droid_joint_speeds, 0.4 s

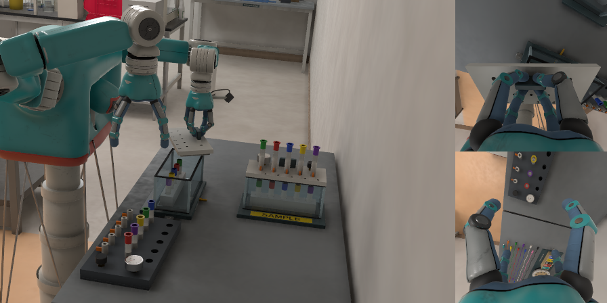R joints 82 107 -56 116 -63 103 -115, 319 -442 1166, 0 1 -100, 85 -53 -1, 119, tips 0 -66 123, 66 0 124, 0 66 123, -66 0 123. L joints 79 37 -63 111 -92 98 62, 379 85 998, -1 0 -100, 90 -44 0, 13, tips 0 13 121, 14 0 123, 0 -13 123, -13 0 123. Torso joints 462. Base. Camera 551 -1518 1555, -5 93 -36, 99 8 8

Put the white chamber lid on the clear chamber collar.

[0.00, 0.00, 0.00, 0.00, 0.00, 0.00, 0.01, 0.06, 0.000, 0.000, 0.000, 0.000, 0.000, 0.000, 0.000, 0.000, 0.000, 0.000, 0.000, 0.000, 0.18, -0.55, -0.12, -0.32, -0.05, -0.04, -0.56, 1.00, 0.000, 0.004, 0.006, 0.000, 0.000, 0.000, 0.000, 0.000, 0.000, 0.000, 0.000, 0.000, 0.000, 0.000, 0.000, 0.000]
